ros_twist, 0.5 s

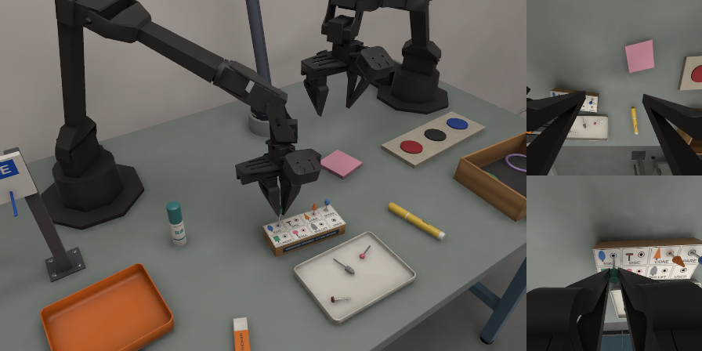R 368 -174 72, 24 -7 -97, 9 99 -5, 9. L 282 -3 200, 2 -1 -100, 1 100 -1, 66. Camera 842 -463 596, -69 37 -62, 48 88 -1

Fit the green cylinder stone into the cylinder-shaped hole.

right_twist: {linear: {x: 0.008, y: 0.003, z: 0.010}, angular: {x: 0.01, y: 0.00, z: 0.02}}
right_gripper: {position: 0.000}
left_twist: {linear: {x: 0.000, y: 0.000, z: 0.000}, angular: {x: 0.00, y: 0.00, z: 0.00}}
left_gripper: {position: 0.066}
